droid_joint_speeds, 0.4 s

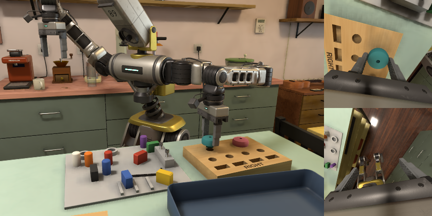R joints 154 38 -120 97 138 -100 50, 358 -186 323, 0 0 -100, 0 -100 0, 110. L joints 91 113 -84 130 -86 95 -17, 232 438 74, 0 -1 -100, -55 -83 0, 54. Torso joints 360. Base. Camera 1003 766 408, -80 -54 -27, -56 83 1

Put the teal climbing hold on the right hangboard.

[0.00, 0.00, 0.00, 0.00, 0.00, 0.00, 0.00, 0.00, -0.05, 0.01, -0.09, 0.00, -0.07, -0.12, -0.02, 0.60, 0.000, 0.000, 0.000, 0.000]
